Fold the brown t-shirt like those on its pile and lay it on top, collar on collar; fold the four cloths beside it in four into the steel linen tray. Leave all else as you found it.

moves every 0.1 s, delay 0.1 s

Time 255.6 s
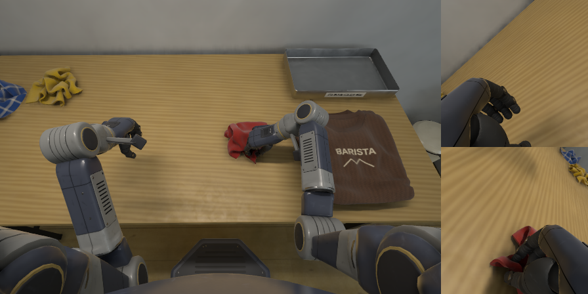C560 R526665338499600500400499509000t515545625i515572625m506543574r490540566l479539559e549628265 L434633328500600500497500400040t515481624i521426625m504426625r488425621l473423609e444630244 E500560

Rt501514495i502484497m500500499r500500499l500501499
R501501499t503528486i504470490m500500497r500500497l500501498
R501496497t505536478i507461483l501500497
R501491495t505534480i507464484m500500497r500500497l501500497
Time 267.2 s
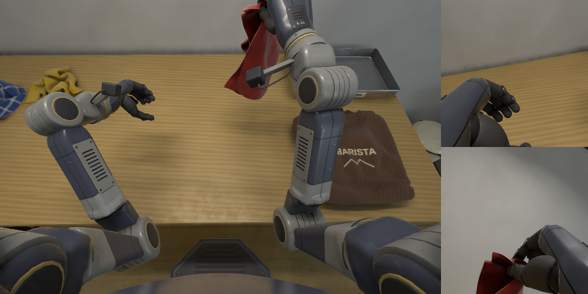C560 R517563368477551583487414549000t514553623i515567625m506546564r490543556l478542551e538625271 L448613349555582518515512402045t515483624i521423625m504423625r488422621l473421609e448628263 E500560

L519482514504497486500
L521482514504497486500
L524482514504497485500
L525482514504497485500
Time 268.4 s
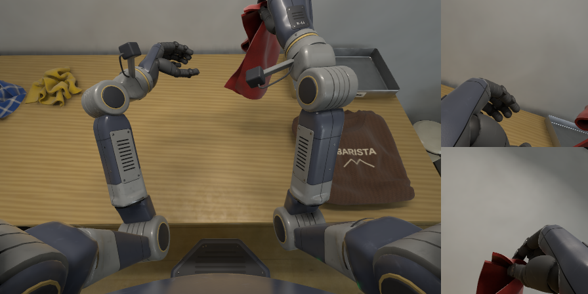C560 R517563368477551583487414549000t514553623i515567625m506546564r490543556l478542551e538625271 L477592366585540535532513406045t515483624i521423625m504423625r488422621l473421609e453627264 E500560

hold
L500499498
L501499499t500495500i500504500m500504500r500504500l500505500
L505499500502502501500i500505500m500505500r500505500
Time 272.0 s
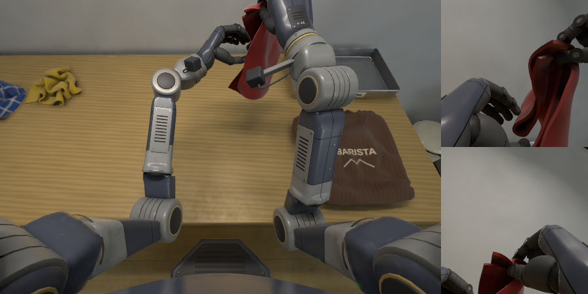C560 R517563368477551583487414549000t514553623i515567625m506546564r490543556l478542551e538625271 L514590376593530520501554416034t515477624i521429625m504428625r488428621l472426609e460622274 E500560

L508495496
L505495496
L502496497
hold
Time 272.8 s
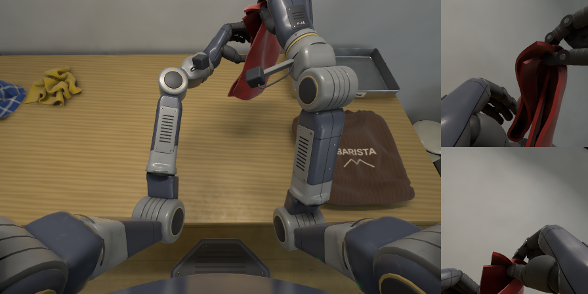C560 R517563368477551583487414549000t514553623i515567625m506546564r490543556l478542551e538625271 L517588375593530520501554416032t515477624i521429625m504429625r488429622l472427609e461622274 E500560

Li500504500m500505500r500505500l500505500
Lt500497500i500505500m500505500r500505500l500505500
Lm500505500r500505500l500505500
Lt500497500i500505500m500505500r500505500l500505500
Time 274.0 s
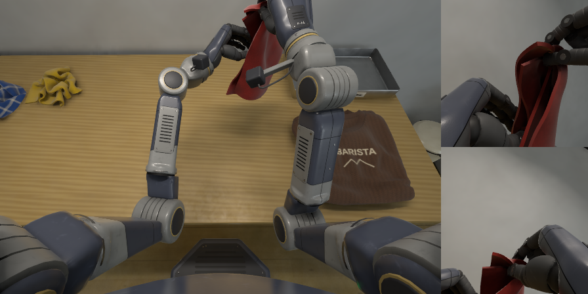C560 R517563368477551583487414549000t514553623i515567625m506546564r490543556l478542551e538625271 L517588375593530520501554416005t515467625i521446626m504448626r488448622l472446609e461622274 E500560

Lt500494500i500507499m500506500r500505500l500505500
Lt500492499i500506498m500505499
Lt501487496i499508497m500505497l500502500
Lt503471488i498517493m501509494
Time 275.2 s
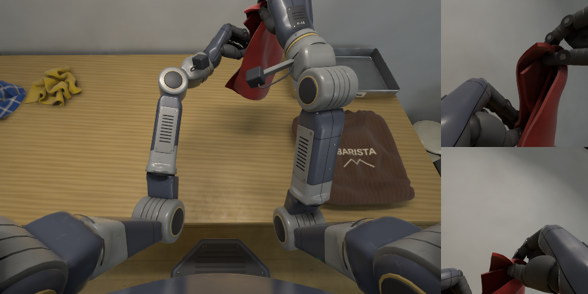C560 R517563368477551583487414549000t514553623i515567625m506546564r490543556l478542551e538625271 L517588375593530520501554416000t516464625i521449626m507451626r488453622l472451609e461622274 E500560

hold
hold
hold
hold
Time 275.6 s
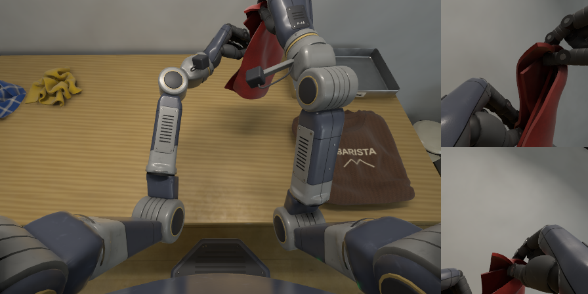C560 R517563368477551583487414549000t514553623i515567625m506546564r490543556l478542551e538625271 L517588375593530520501554416000t516464625i521449626m507451626r488453622l472451609e461622274 E500560

hold
hold
hold
hold
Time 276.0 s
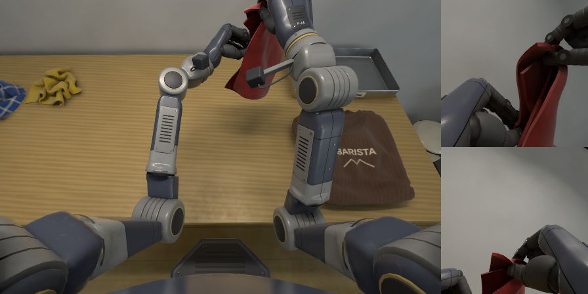C560 R517563368477551583487414549000t514553623i515567625m506546564r490543556l478542551e538625271 L517588375593530520501554416000t516464625i521449626m507451626r488453622l472451609e461622274 E500560

hold
hold
hold
hold
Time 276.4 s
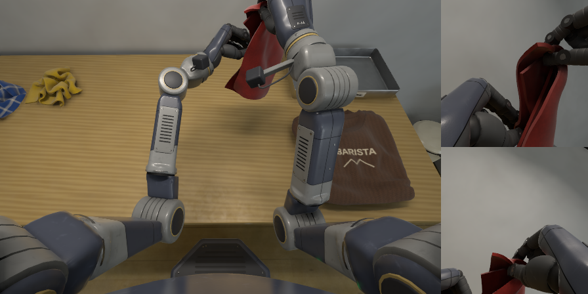C560 R517563368477551583487414549000t514553623i515567625m506546564r490543556l478542551e538625271 L517588375593530520501554416000t516464625i521449626m507451626r488453622l472451609e461622274 E500560

hold
hold
hold
hold
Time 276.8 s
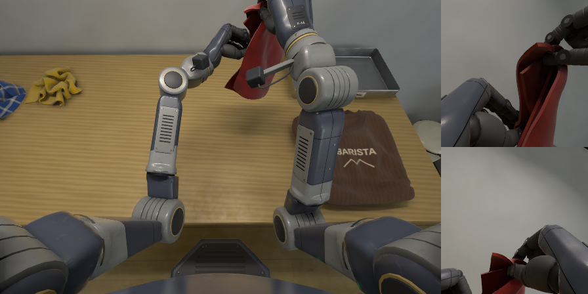C560 R517563368477551583487414549000t514553623i515567625m506546564r490543556l478542551e538625271 L517588375593530520501554416000t516464625i521449626m507451626r488453622l472451609e461622274 E500560

hold
R500500499499500501500 L496499499500499502500
R500500499497499503500 L491499499499498504500
R500500499495498505500 L485497498498497507500
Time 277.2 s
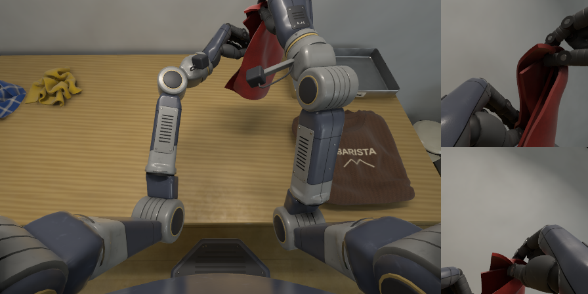C560 R517564368476552582489415551000t514553623i515567625m506546564r490543556l478542551e537625271 L515588375592533522500554416000t516464625i521449626m507451626r488453622l472451609e461622274 E500560

R500501499493498506500 L481496498498496509500
R500502500491498507500 L479495498498495510500
R500503500490497508500 L478494498497494511500
R500504500490497509500 L477493498497493511500
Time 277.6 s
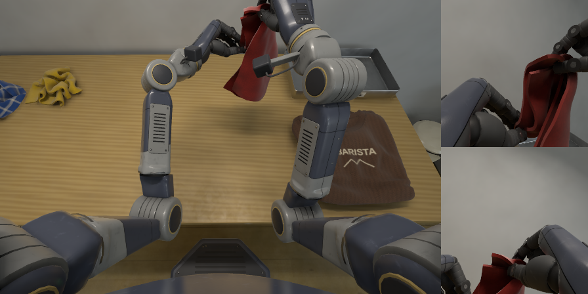C560 R517565368467559574496421561000t514553623i515567625m506546564r490543556l478542551e536623275 L506587375584547527499551414000t516464625i521449626m507451626r488453622l472451609e460622276 E500560

R499505500490497509500 L479493498497494512500
R499505500490497508500 L480493498497494512500
R499506500490497508500 L480493498497494512500
R498507500489497508500 L481492497497494511500
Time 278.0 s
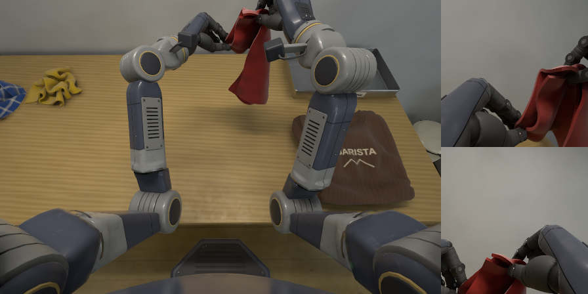C560 R516568368456564563502431572000t514553623i515566625m506546564r490543556l478542551e535621279 L496585375572562532499546411000t516464625i521449626m507451626r488453622l472451609e459620279 E500560

R498508500489497508500 L482491496497494511500
R497508500490497509500 L482490494497494512500
R496510500490497509500 L483490492497493512500
R494511500490497508500 L484488490497493512500
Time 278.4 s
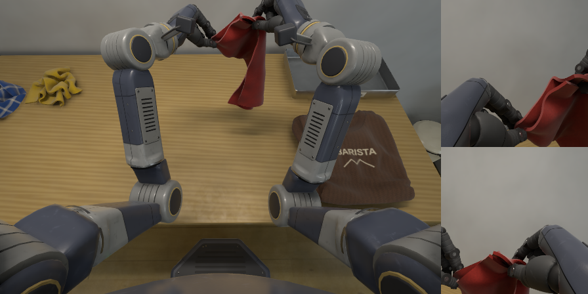C560 R514572368444566550507444583000t514552623i516566625m506546564r490543556l478542551e535620281 L488582373557574535500542409000t515464625i522449626m507451626r488453622l472451609e460617284 E500560

R494512500490497508500 L485488489497494512500
R493512500491498508500 L486488489497495511500
R494511500492498507500 L488489490497495509500
R495509499494498505500 L491491492498496507500
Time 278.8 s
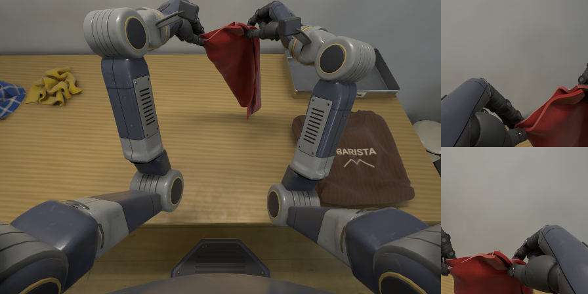C560 R511578368435565538509457590000t514552623i516566625m506546564r490543556l478542551e534620281 L481577369541584536502539408000t515464625i522449626m507451626r488453622l472451609e461613290 E500560

R497506499495499503500 L493493493499497505500
L497496496499499503500
R500500499 L499498498
R500500499500500500500
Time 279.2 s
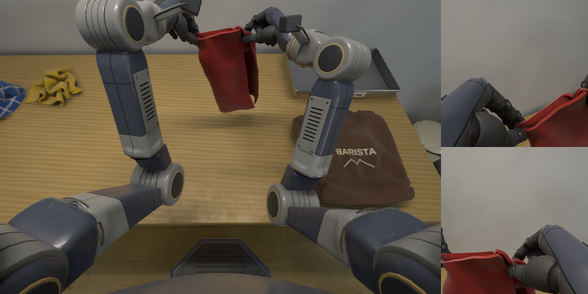C560 R510579368432565535510461592000t514552623i516566625m506546564r490543556l478542551e534620281 L479576368536586536502537407000t515464625i522449626m507451626r488453622l472451609e461611292 E500560

hold
hold
hold
hold
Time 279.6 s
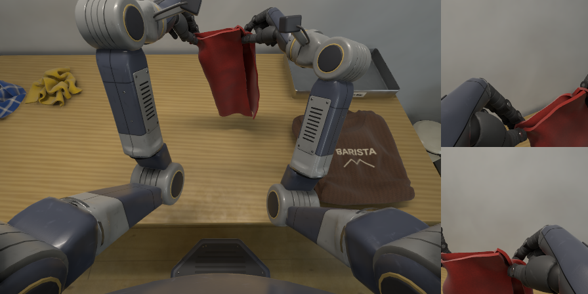C560 R510580368432565535510461592000t514552623i516566625m506546564r490543556l478542551e534620281 L479576368536586536502537407000t515464625i522449626m507451626r488453622l472451609e461611292 E500560

hold
hold
hold
hold
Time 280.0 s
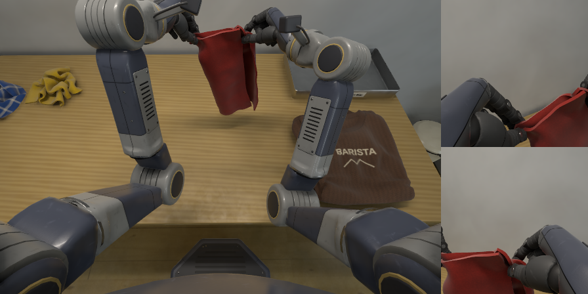C560 R510580368432565535510461592000t514552623i516566625m506546564r490543556l478542551e534620281 L480576368536586535502537407000t515464625i522449626m507451626r488453622l472451609e461611292 E500560

hold
hold
hold
hold
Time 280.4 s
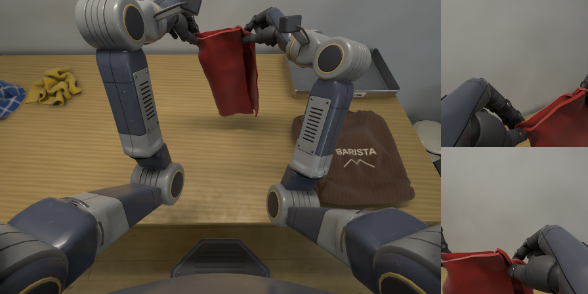C560 R510580368432565535510461592000t514552623i516566625m506546564r490543556l478542551e534620281 L480576368536586535502537407000t515464625i522449626m507451626r488453622l472451609e461611292 E500560

hold
hold
hold
hold
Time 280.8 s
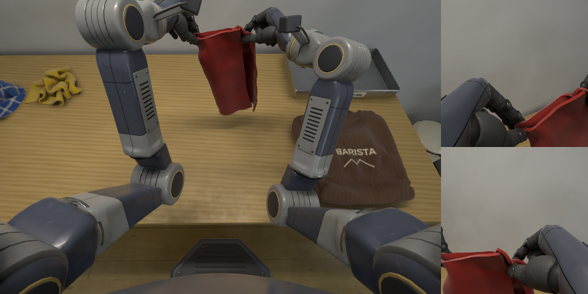C560 R510580368432565535510461592000t514552623i516566625m506546564r490543556l478542551e534620281 L480576368536586535502537407000t515464625i522449626m507451626r488453622l472451609e461611292 E500560

hold
hold
hold
hold
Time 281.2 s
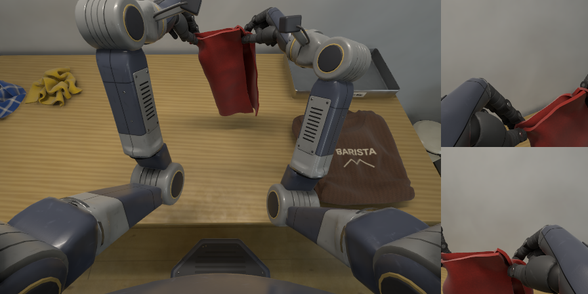C560 R510580368432565535510461592000t514552623i516566625m506546564r490543556l478542551e534620281 L480576368536586535502537407000t515464625i522449626m507451626r488453622l472451609e461611292 E500560

hold
hold
hold
hold
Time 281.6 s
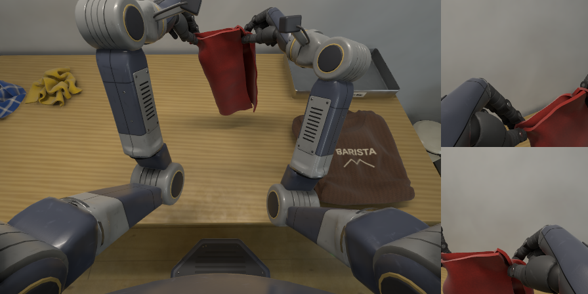C560 R510580368432565535510461592000t514552623i516566625m506546564r490543556l478542551e534620281 L480576368536586535502537407000t515464625i522449626m507451626r488453622l472451609e461611292 E500560

hold
hold
hold
hold
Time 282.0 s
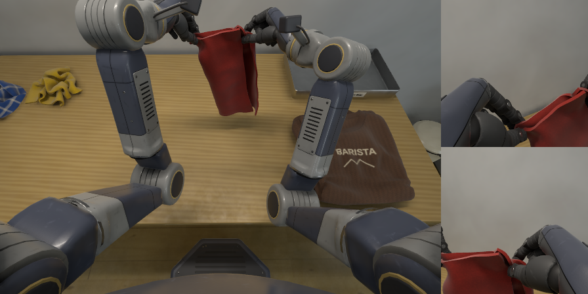C560 R510580368432565535510461592000t514552623i516566625m506546564r490543556l478542551e534620281 L480576368536586535502537407000t515464625i522449626m507451626r488453622l472451609e461611292 E500560

hold
hold
hold
hold
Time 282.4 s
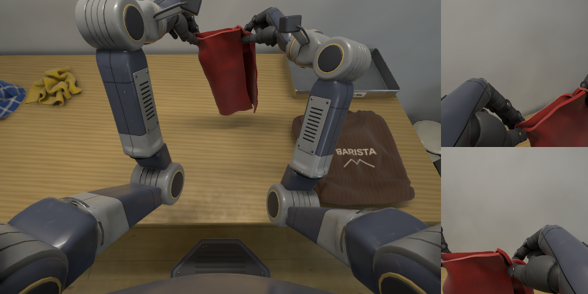C560 R510580368432565535510461592000t514552623i516566625m506546564r490543556l478542551e534620281 L480576368536586535502537407000t515464625i522449626m507451626r488453622l472451609e461611292 E500560

hold
hold
hold
hold
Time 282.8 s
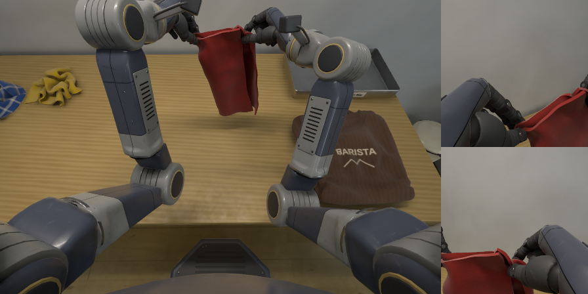C560 R510580368432565535510461592000t514552623i516566625m506546564r490543556l478542551e534620281 L480576368536586535502537407000t515464625i522449626m507451626r488453622l472451609e461611292 E500560

hold
hold
hold
hold
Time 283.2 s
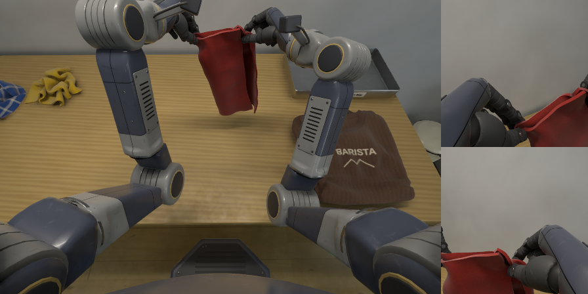C560 R510580368432565535510461592000t514552623i516566625m506546564r490543556l478542551e534620281 L480576368536586535502537407000t515464625i522449626m507451626r488453622l472451609e461611292 E500560

hold
hold
hold
hold
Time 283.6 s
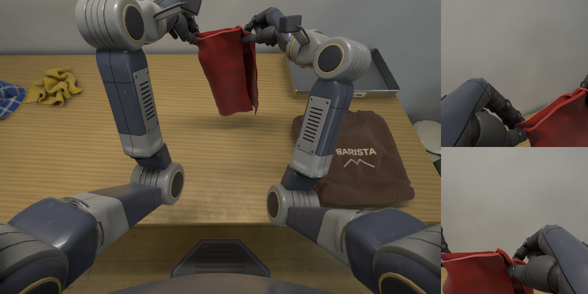C560 R510580368432565535510461592000t514552623i516566625m506546564r490543556l478542551e534620281 L480576368536586535502537407000t515464625i522449626m507451626r488453622l472451609e461611292 E500560

hold
hold
hold
hold
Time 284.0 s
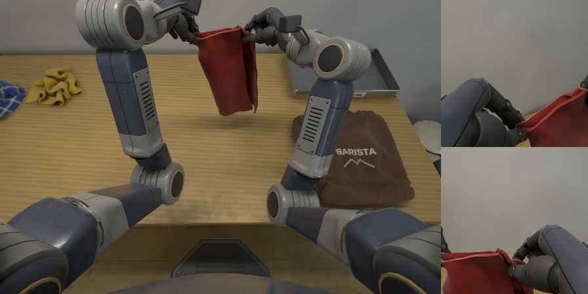C560 R510580368432565535510461592000t514552623i516566625m506546564r490543556l478542551e534620281 L480576368536586535502537407000t515464625i522449626m507451626r488453622l472451609e461611292 E500560

hold
hold
hold
hold
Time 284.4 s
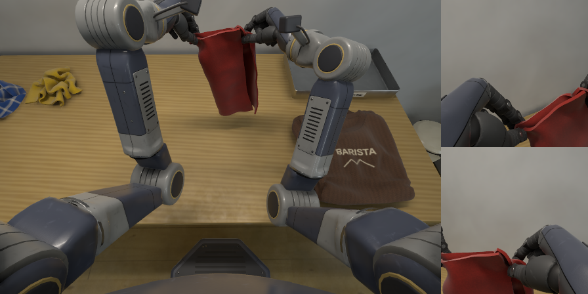C560 R510580368432565535510461592000t514552623i516566625m506546564r490543556l478542551e534620281 L480576368536586535502537407000t515464625i522449626m507451626r488453622l472451609e461611292 E500560

hold
hold
hold
hold
hold
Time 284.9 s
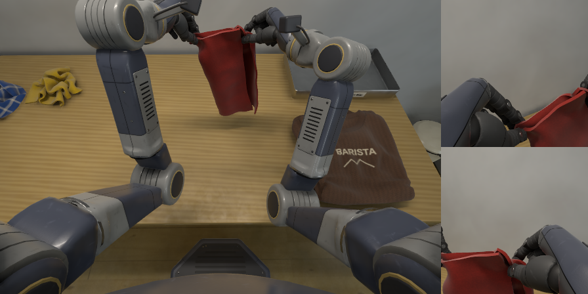C560 R510580368432565535510461592000t514552623i516566625m506546564r490543556l478542551e534620281 L480576368536586535502537407000t515464625i522449626m507451626r488453622l472451609e461611292 E500560

L499500499
R500501501500500503500 L499501501
R500504503499500506500 L498502503
R499507506499499508500 L497503506
R499509509499499510500 L496505508
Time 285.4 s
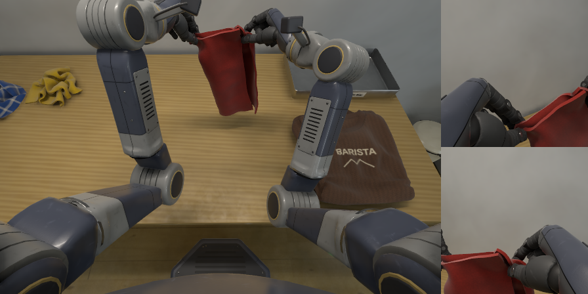C560 R510581369429561534512463592000t514552623i516566625m506546564r490543556l478542551e534621279 L479577369536586535502537407000t515464625i522449626m507451626r488453622l472451609e461611292 E500560

R499511511498499513500 L496506510
R498512511497498514500 L495506511
R498512511497498514500 L495506511
R499512512498499514500 L495506511
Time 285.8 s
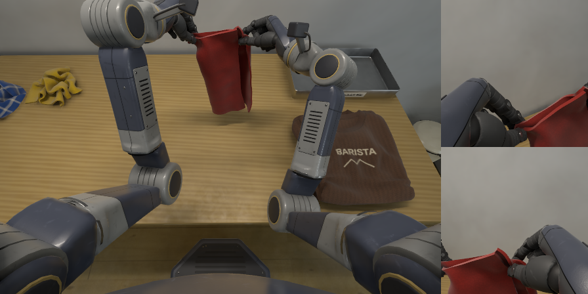C560 R508585374417548530515468594000t514552623i516566625m506546564r490543556l478542551e535622277 L477579374536586535502537407000t515464625i522449626m507451626r488453622l472451609e459611292 E500560

R499512512498499515500 L495507511
R498512511498499515500 L495506511
R498511511498499513500 L496506510
R499510510498499512500 L496505509
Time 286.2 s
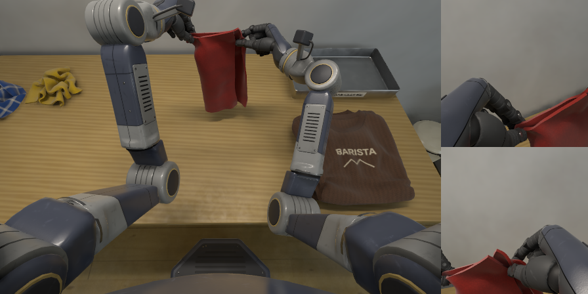C560 R507590379408529526520475595000t514552623i516566625m506546564r490543556l478542551e534623275 L476583380536586535502537407000t515464625i522449626m507451626r488453622l472451609e458611292 E500560

R500507507498500509500 L497503507
R499505504499500506500 L497502504
R500503501 L498500501
R501501499500500501500
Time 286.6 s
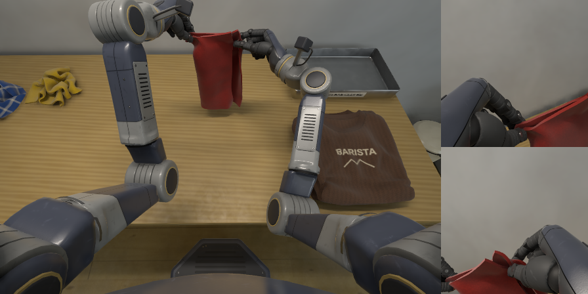C560 R506593383405518525521480596000t514552623i516566625m506546564r490543556l478542551e534622275 L475585383536586535502537407000t515464625i522449626m507451626r488453622l472451609e458611292 E500560

R501499499
hold
hold
hold
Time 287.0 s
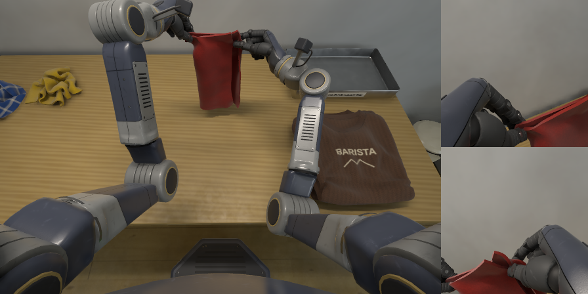C560 R506593383405518525521480596000t514552623i516566625m506546564r490543556l478542551e534622275 L475585383536586535502537407000t515464625i522449626m507451626r488453622l472451609e458611292 E500560

hold
hold
hold
hold
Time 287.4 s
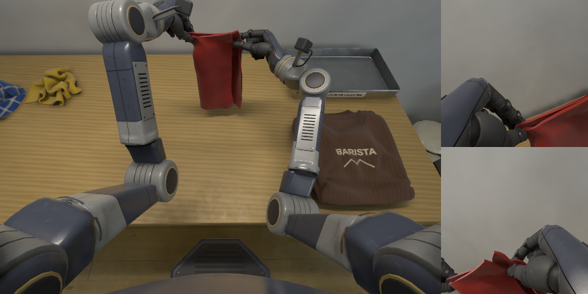C560 R506593383405518525521480596000t514552623i516566625m506546564r490543556l478542551e534622275 L475585383536586536502537407000t515464625i522449626m507451626r488453622l472451609e458611292 E500560

hold
hold
hold
hold
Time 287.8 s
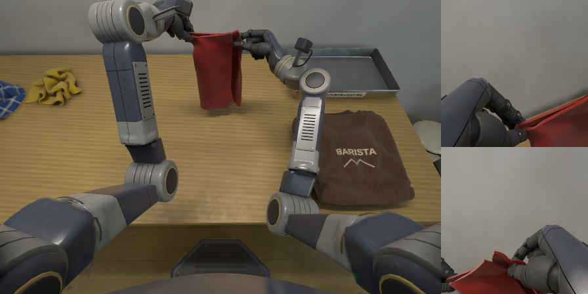C560 R506593383405518525521480596000t514552623i516566625m506546564r490543556l478542551e534622275 L475585383536586535502537407000t515464625i522449626m507451626r488453622l472451609e458611292 E500560

hold
hold
hold
hold
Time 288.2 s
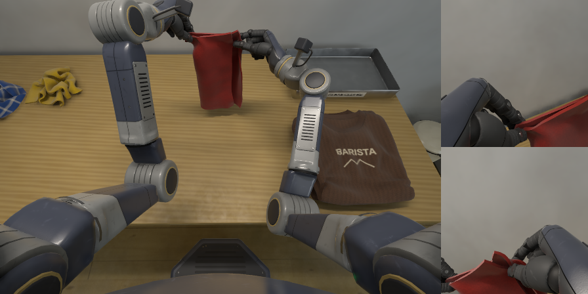C560 R506593383405518525521480596000t514552623i516566625m506546564r490543556l478542551e534622275 L475585383536586535502537407000t515464625i522449626m507451626r488453622l472451609e458611292 E500560

R500503504 L499503504
R500508510 L499507510
R500512515 L499512515
R500515516 L499515516
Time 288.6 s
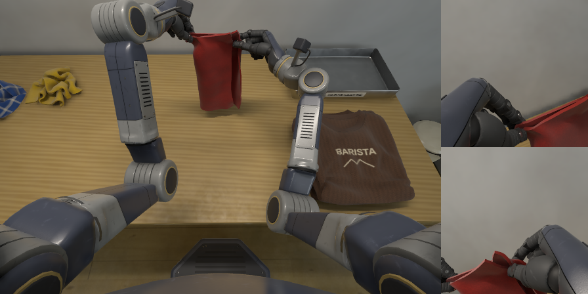C560 R506595386405518525521480596000t514552623i516566625m506546564r490543556l478542551e534621278 L474587386536586535502537407000t515464625i522449626m507451626r488453622l472451609e457611293 E500560

R500516513 L498517513
R500516507 L498518507
R499515498 L498517496e501508489
R499514488499501499500 L498515486
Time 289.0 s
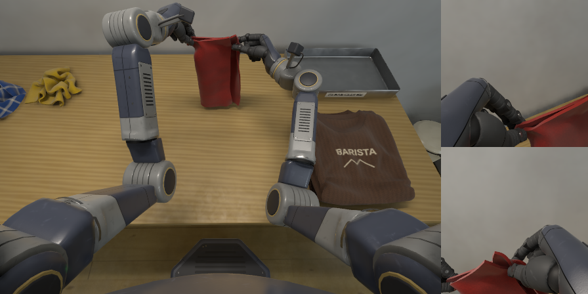C560 R506602391405518525521480596000t514552623i516566625m506546564r490543556l478542551e534621279 L474595391536586535502537407000t515464625i522449626m507451626r488453622l472451609e457613290 E500560

R499512480499501498500 L498514477500500501500
R498511476500500497500 L498514472
R498512476500500497500 L498515472
R498514478499501497500 L498516475
